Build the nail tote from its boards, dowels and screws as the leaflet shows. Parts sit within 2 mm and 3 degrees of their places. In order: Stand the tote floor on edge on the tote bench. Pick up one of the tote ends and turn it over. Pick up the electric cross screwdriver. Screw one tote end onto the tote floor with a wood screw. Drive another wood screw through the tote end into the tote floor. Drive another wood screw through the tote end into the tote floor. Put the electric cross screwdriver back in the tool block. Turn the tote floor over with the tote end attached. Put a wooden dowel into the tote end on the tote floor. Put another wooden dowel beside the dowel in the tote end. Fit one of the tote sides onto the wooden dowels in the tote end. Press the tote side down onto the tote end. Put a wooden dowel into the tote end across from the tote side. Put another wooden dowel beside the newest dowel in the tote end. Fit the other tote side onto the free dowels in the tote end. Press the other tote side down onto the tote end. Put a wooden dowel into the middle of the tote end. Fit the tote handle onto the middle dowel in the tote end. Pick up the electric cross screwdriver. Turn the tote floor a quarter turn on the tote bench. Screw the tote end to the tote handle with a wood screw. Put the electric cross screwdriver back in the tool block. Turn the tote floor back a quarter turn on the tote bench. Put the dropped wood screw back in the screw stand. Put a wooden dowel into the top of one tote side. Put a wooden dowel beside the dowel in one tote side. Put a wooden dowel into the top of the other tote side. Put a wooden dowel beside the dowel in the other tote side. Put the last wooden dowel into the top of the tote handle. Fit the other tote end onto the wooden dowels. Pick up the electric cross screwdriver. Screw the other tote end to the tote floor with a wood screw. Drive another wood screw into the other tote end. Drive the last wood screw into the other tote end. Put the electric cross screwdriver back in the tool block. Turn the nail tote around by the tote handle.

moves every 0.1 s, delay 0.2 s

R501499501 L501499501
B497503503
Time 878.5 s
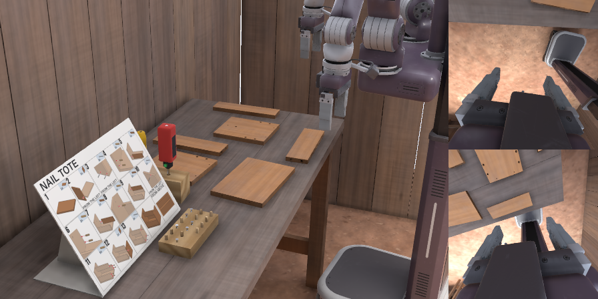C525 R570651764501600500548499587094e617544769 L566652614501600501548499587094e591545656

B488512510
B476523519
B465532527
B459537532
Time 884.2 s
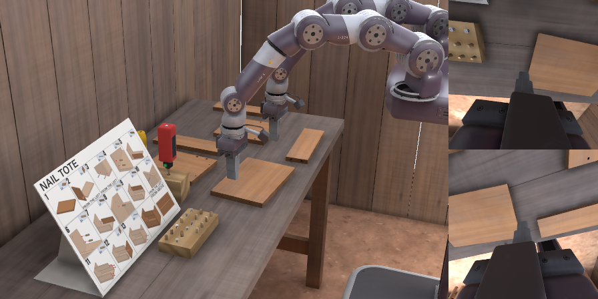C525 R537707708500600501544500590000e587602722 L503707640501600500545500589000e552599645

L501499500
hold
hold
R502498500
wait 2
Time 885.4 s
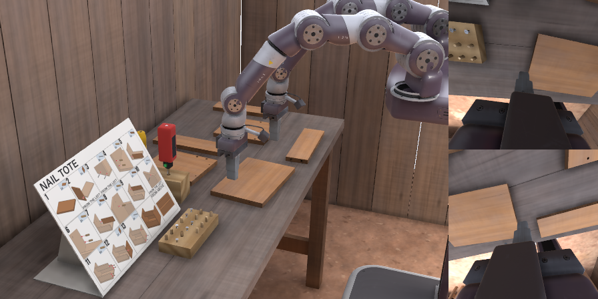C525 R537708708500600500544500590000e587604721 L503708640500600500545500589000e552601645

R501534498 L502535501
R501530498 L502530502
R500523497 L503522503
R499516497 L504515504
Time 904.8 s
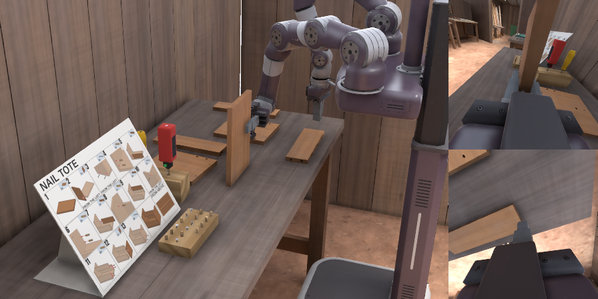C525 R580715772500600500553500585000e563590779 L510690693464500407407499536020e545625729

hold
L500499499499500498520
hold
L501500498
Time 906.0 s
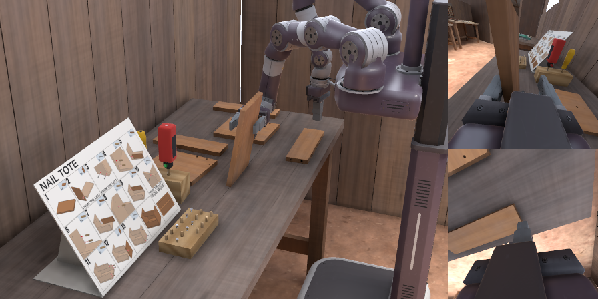C525 R580715772500600500553500585000e563590780 L511690695464500407407501536079e547626730

L514499532
L511499529
L507499521501501501500
L498499515503504503497
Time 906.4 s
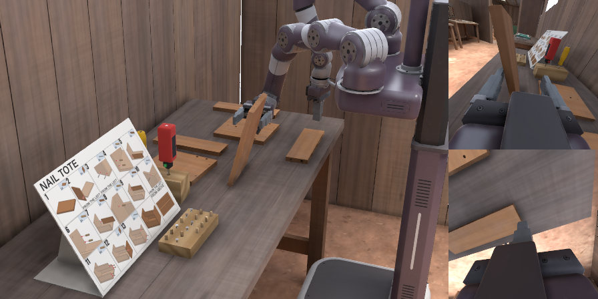C525 R580715772500600500553500585000e563590779 L516690708464500407407500536079e554630735

L485498513505509506500
L473497515508514509495
L465496521511518511500
L462495526513521512495
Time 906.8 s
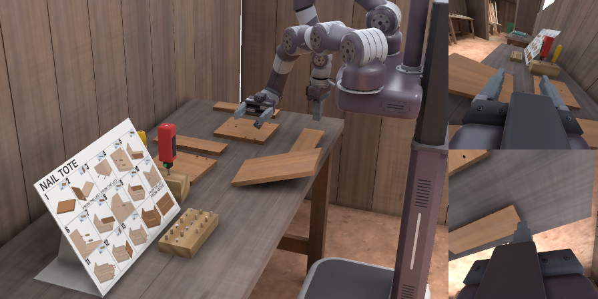C525 R580715772500600500553500585000e563590780 L512690715456502410410493544071e556630735

L462494530513523511500
L463492535514524510495
L465491539515524509500
L468491542515524508495
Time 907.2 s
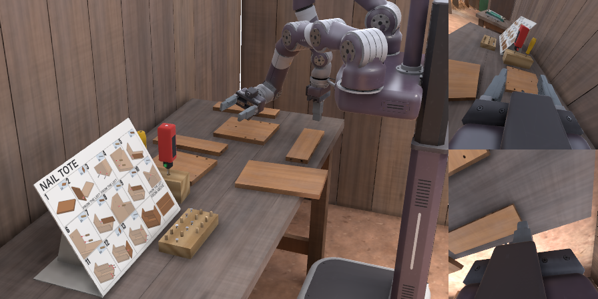C525 R580715772500600500553500585000e563590780 L497688727431508428430470564061e555625736

L472490545515525507500
L476489549515525505494
L479488552515526503500
L484488553514526502495
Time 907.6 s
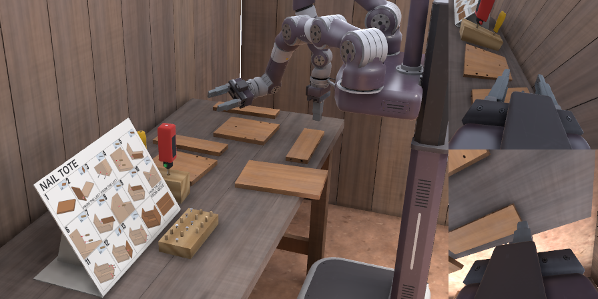C525 R580715772500600500553500585000e563590780 L483685745410511457458449575050e555621736

L489488554514526501500
L495489556513526499494
L500488557512527497500
L506489557511528495493
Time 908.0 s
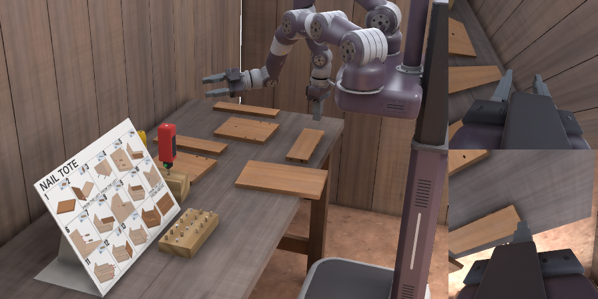C525 R580715772500600500553500585000e563590780 L477680767401514494486433573039e555616735

L512490555509528494500
L517491554507528493493
L522493550505527491500
L527494546503527490493
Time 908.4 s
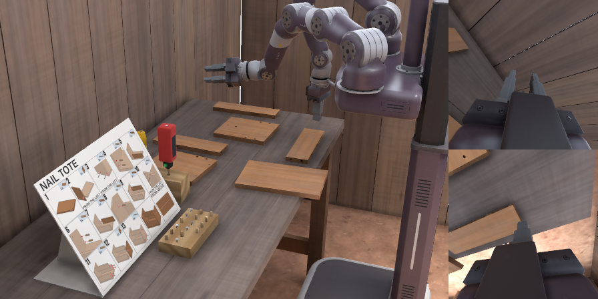C525 R580715772500600500553500585000e563590779 L479677791407518533507423563025e554611735

L531497541500527489500
L534500535496526489492
L535504526492524489500
L533509516488521489496
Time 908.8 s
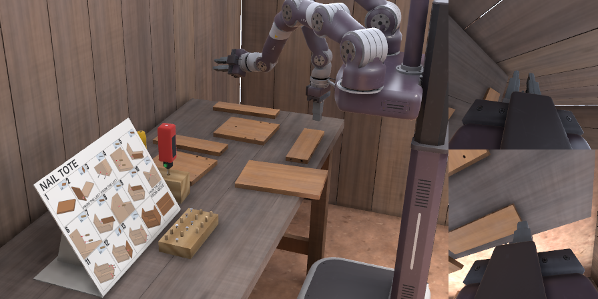C525 R580715772500600500553500585000e563590779 L490675811429529564518419556010e554605734

L529514504483517490500
L523518491478514491495
L518522480475510492500
L516522472473508492500
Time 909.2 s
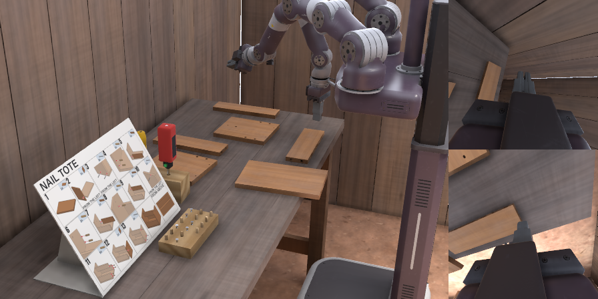C525 R580715772500600500553500585000e563590779 L503680817453551572523428565000e554599732

L517520468473507492500
L517516465474508492500
L519512462474508491500
L521507460474509490500
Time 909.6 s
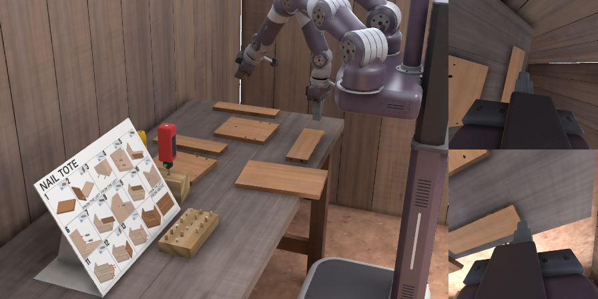C525 R580715772500600500553500585000e563590779 L510689806469579553525453585000e554595731

L521503458475509490500
L522499458475509490500
L521495459477509490500
L518493464480508490500
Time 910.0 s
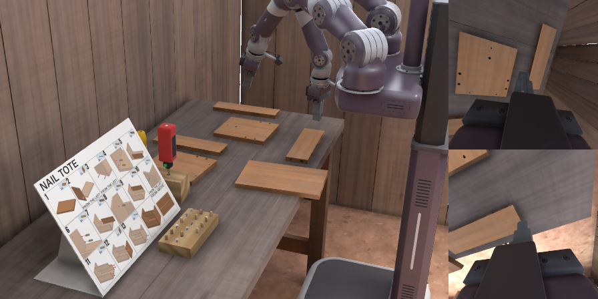C525 R580715772500600500553500585000e563590780 L518691790486596525531480593000e554591730

L514494473486505492500
L509496483491503495500
L504498490
hold
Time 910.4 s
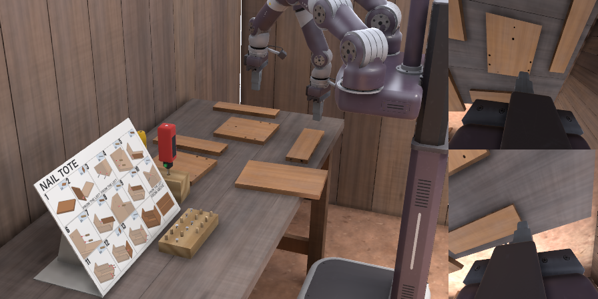C525 R580715772500600500553500585000e563590780 L525689778499600503539498592000e554589729

L501499498
hold
hold
hold
L500499497
